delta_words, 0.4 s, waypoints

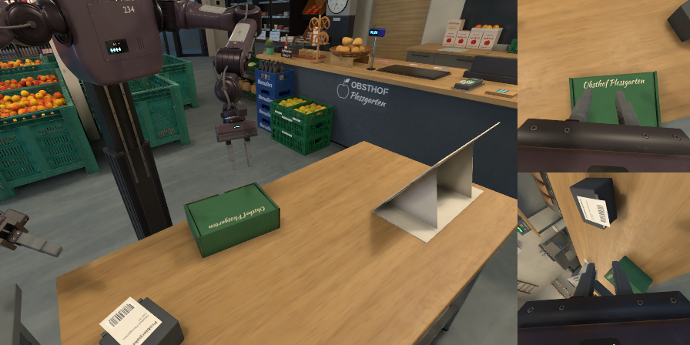R -458 430 413, 81 59 2, -51 69 50, 25. L -67 396 691, 12 91 -39, -95 0 -30, 36. Base. Camera 1427, -2 53 85, 100 5 0

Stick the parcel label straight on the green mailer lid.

R away 1 tipaway 0 L right 1 tipaway 0 B497426583
